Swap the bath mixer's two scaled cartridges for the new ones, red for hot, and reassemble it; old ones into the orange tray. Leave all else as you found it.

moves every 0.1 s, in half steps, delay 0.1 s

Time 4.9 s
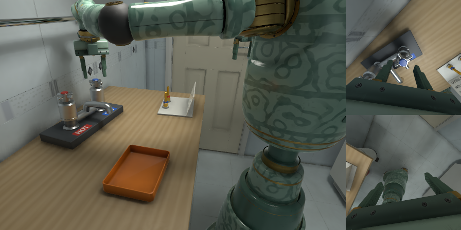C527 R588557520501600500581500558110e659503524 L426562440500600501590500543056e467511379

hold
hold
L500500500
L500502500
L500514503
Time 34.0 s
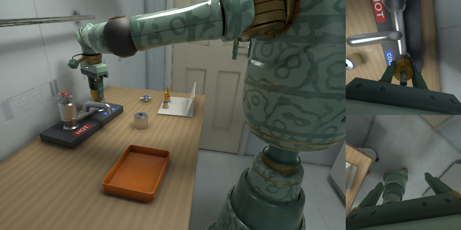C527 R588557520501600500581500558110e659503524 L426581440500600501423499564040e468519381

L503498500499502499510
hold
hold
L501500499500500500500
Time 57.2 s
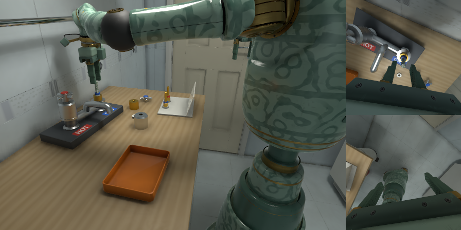C527 R588557520501600500581500558110e659503524 L427569440500600501506499600036e468516380

L500544500
L500530500
L501516499
L501506499
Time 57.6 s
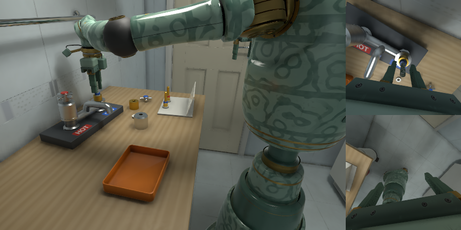C527 R588557520501600500581500558110e659503524 L427576441500600501506499600036e468519381

hold
L500500500
L500500500500500500464
hold
hold
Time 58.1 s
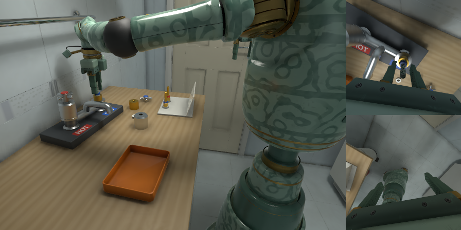C527 R588557520501600500581500558110e659503524 L426576441500600501506499600027e468519381

hold
L501498499
L501492499
L501482499
L501468499
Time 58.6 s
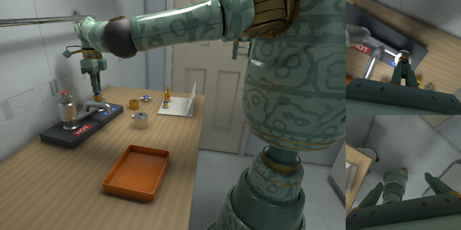C527 R588557520501600499581500558110e659503524 L426576441500600500506500600011e468519380

L503452497
L513436485
L526430467
L542442441
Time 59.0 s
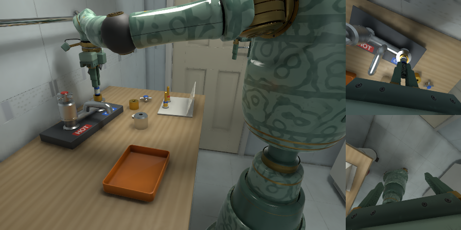C527 R588557520501600499581500558110e659503524 L427568439500600501506499600011e468516378

L555472423
L562492411
L565502411
L565508411
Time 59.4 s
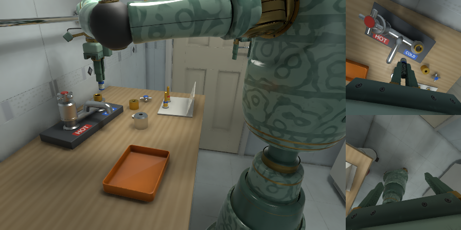C527 R588557520501600499581500558110e659503524 L437561425499600501506499600011e469510359

L567514412
L565518411
L565522411
L565526411
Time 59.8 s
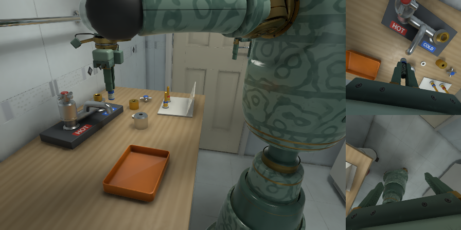C527 R588557520501600499581500558110e659503524 L451563407499600501506499600011e477503338

L564528412e557456430
L563532414e560460435
L561534415e560462444
L560536417e559462451
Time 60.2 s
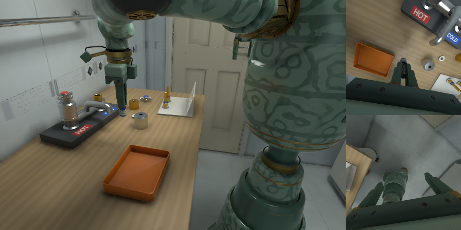C527 R588557520501600499581500558110e660503524 L465570387500600501506499600011e492491320

L559538421e558468458
L554542430
L544542441
L531536456
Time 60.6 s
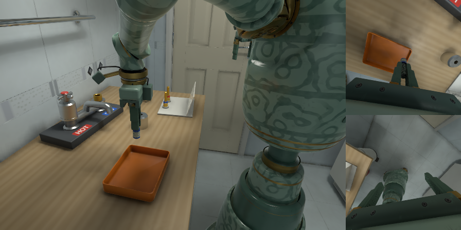C527 R588557520501600499581500558110e659503524 L476578372500600501506499600011e500486314

L519530472
L510520485
L504512496
L501506499
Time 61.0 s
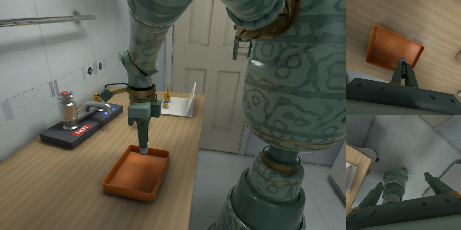C527 R588557520501600500581500558110e659503524 L481585366500600501506499600011e503485313

hold
hold
L500498500
L500500500
L499514499
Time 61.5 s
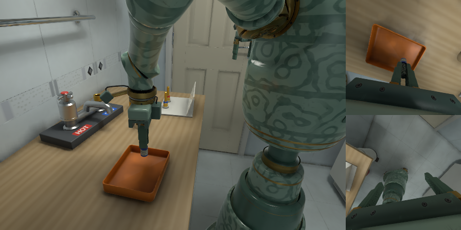C527 R588557520501600500581500558110e659503524 L481586366500600501506499600011e503485313

L499530499e486518504
L499536499e483522507
L499534499
L500524500
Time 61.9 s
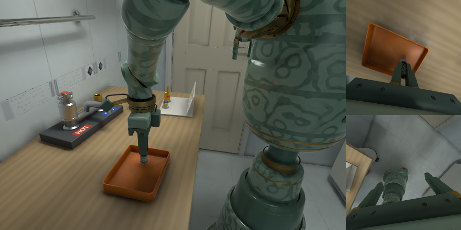C527 R588557520501600500581500558110e659503524 L480592365500600500506500600011e500488314

L501514501
hold
L501502499
hold
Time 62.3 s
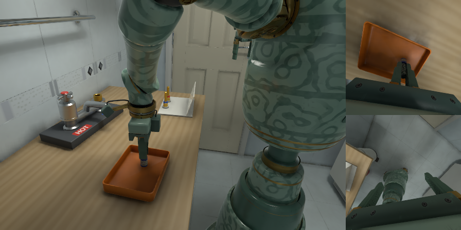C527 R588557520501600500581500558110e659503524 L480595366500600500506499600011e498490315

hold
L500498500500500500525
hold
hold
hold
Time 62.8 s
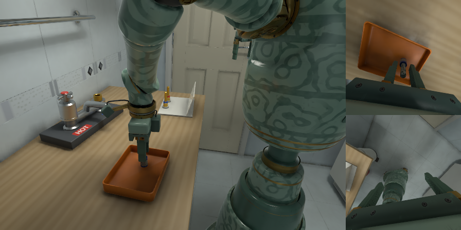C527 R588557520501600500581500558110e659503524 L480595366500600500506500600036e498490315

L501498499
L501486499
L500472500
L500450500
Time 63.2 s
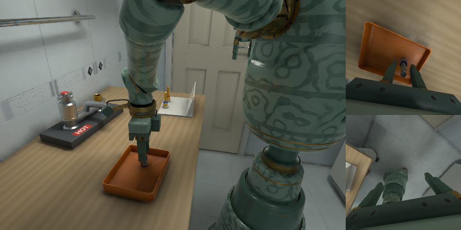C527 R588557520501600500581500558110e659503524 L480594365500600500506500600036e499489315

L502434504e534474482
L505432531500504500500e518484489
L508438560500506500500
L510456586500510500500
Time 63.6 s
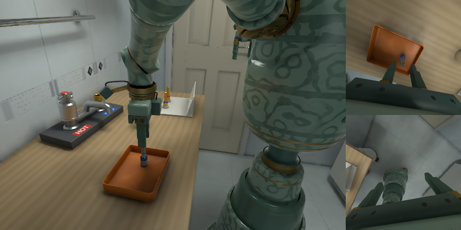C527 R588557520501600500581500558110e659503524 L481580369500600501507499600036e502485313

L512474598500514500500
L512488604500516500500
L513492603501516499500
L515496604501516499500
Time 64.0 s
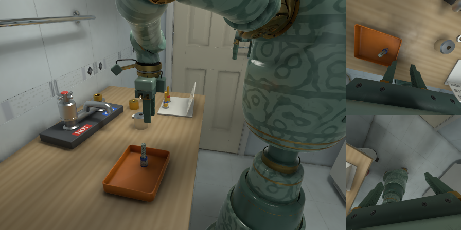C527 R588557520501600500581500558110e659503524 L483575387500600500516500599036e491490321

L514500605500516500500
L514502605501516501500
L514504605501516501500
L515504604501516501500e458556605
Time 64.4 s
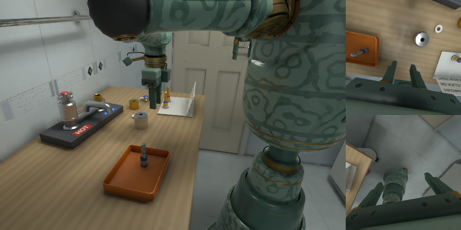C527 R588557520501600500581500558110e659503524 L486575412500600500529500596036e474508344

L513506603500516500500
L513508603500516500500
L515510601501514499500
L513510603503514500500
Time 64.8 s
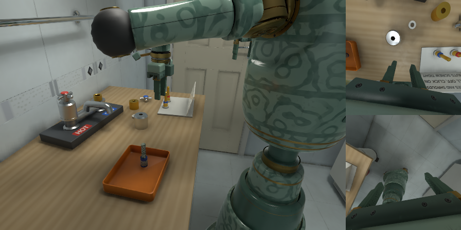C527 R588557520501600500581500558110e659503524 L489576431500600500538500592036e469515361

L513512600501516501500
L513512591501516501500
L511512582501516501500
L508510560503512500500
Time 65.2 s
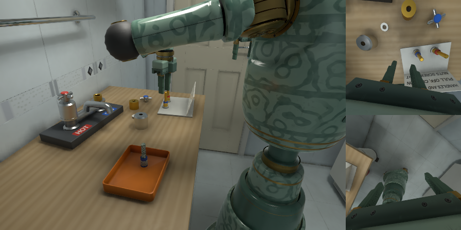C527 R588557520501600500581500558110e659503524 L492578454500600500550500587036e470523387

L505510542503508500500
L503508524
L502506513500502500500
hold
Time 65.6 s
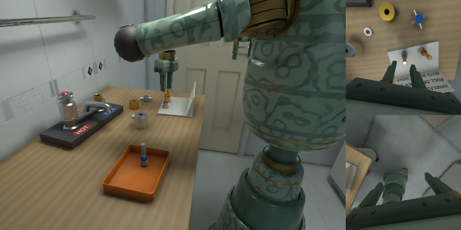C527 R588557520501600500581500558110e659503524 L493580462500600500554500584036e471524392

L500500500
hold
hold
L499510499
L497526500
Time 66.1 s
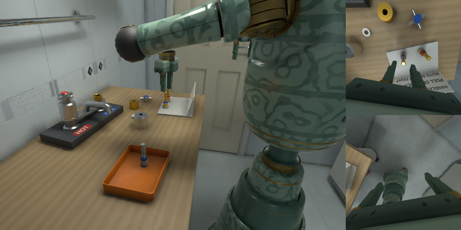C527 R588557520501600500581500558110e659503524 L493581463500600500555500584036e472524393

L499542501
L500550500
L501544499
L501530499
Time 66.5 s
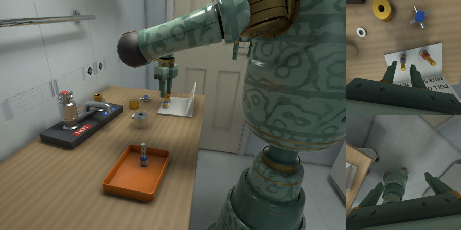C527 R588557520501600499581500558110e659503524 L493589463500600500554500584036e473529393

L500516500
L500508500
hold
hold
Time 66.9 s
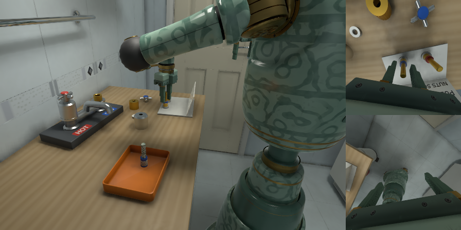C527 R588557520501600500581500558110e659503524 L493593463500600500554500584036e474531393

L501500499500500500464
hold
hold
hold
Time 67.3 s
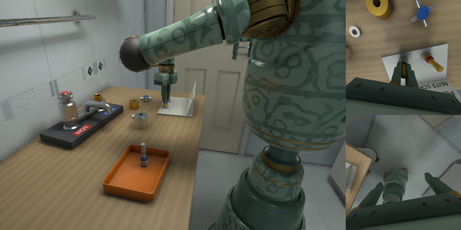C527 R588557520501600500581500558110e659503524 L493594463500600500554500584011e474531393

L500496500
L499484499
L497466497
L486450495
L470438489
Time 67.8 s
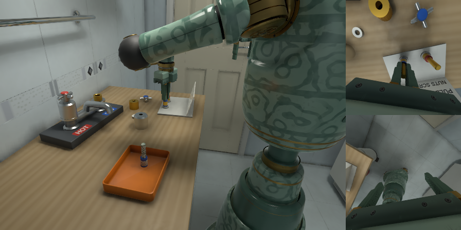C527 R588557520501600499581500558110e659503524 L492590463500600500554500584011e473529393

L443438479
L425446474
L413456469
L410464469
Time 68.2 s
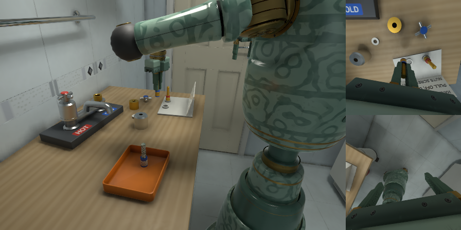C527 R588557520501600499581500558110e659503524 L481578459500600500555499584011e470522387

L409470467
L406474468
L406480468
L404482466
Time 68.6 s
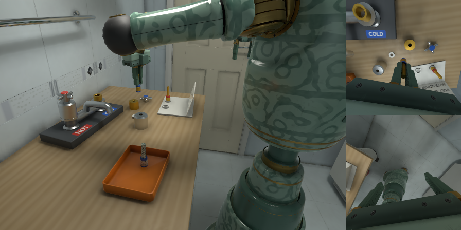C527 R588557520501600499581500558110e660503524 L462572453501600500555499584011e468517380

L404484466
L404488466
L413492469
L425496474
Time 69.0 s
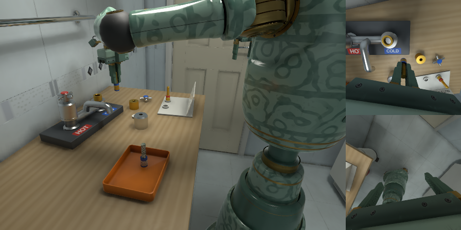C527 R588557520501600500581500558110e660503524 L439568445501600501555499584011e468515378

L441500480
L458504484
L474504490
L487504497
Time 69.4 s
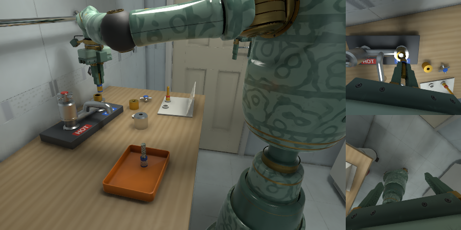C527 R588557520501600500581500558110e660503524 L428569441501600501555499584011e468515380

L496504499
hold
hold
hold
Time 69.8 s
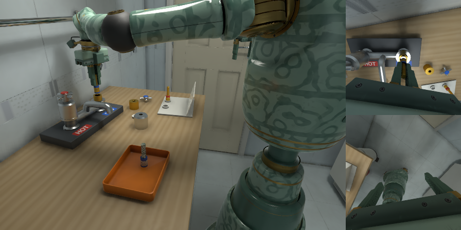C527 R588557520501600500581500558110e659503524 L426569441500600501555499584011e468516380

L501504499
L501510499
L501518499
L501520499
L501514499
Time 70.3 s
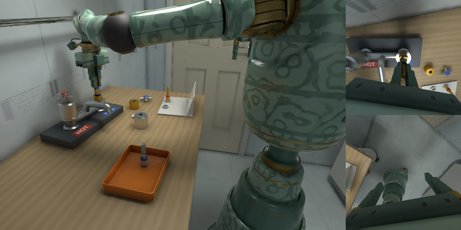C527 R588557520501600500581500558110e659503524 L427572440500600500554499584011e468517380

hold
hold
hold
L501514499
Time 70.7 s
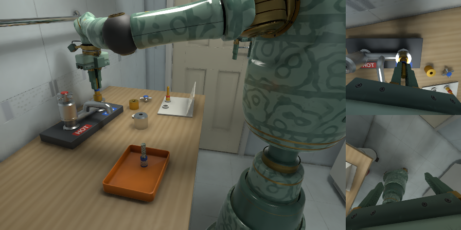C527 R588557520501600500581500558110e659503524 L427573440500600501554499584011e468517380

L501524499
L501530499
L501530499
L501528499
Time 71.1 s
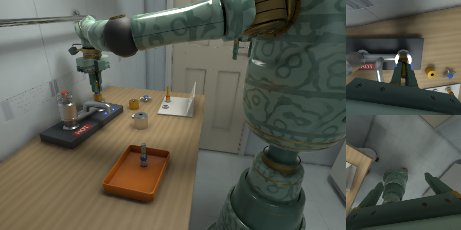C527 R588557520501600500581500558110e659503524 L427576440500600501554499584011e468518380

L501524499
hold
hold
L501510499
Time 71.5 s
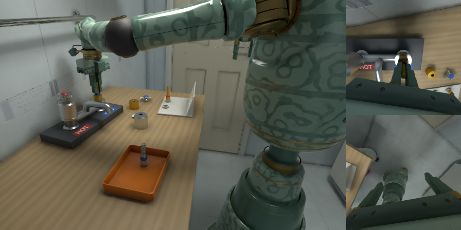C527 R588557520501600500581500558110e659503524 L427577440500600501554499584011e468519381

L501498499
L501494499
hold
hold
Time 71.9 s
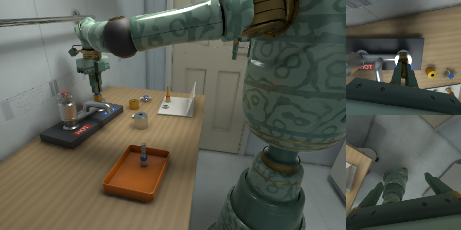C527 R588557520501600499581500558110e659503524 L427577440500600501554499584011e468519380

hold
L501494499500500500525
hold
hold
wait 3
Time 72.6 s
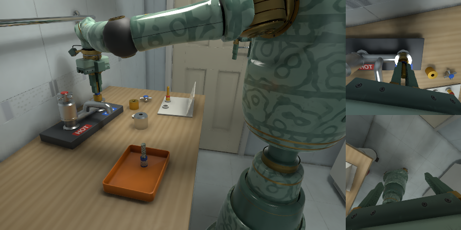C527 R588557520501600500581500558110e659503524 L426576440500600501554499584029e468518380

hold
hold
hold
L500488500
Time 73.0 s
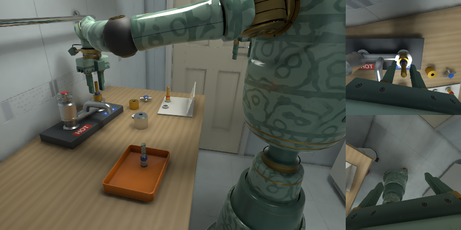C527 R588557520501600500581500558110e659503524 L427576440500600501554499584036e468518380

L500472500
L500450500
L506438500500500500509
L531448498
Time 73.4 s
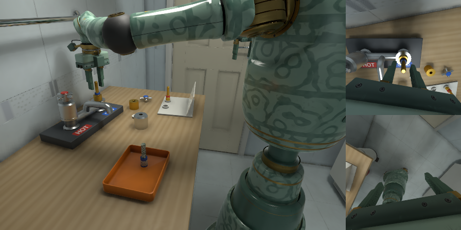C527 R588557520501600499581500558110e659503524 L426571440500600501554499584036e468516380

L559474499
L574514498
L576550498
L575570500
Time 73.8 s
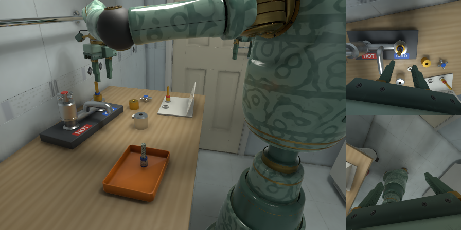C527 R588557520501600499581500558110e659503524 L436565440500600501555500584045e467514374

L572578500
L568578499
L565580499
L555576501
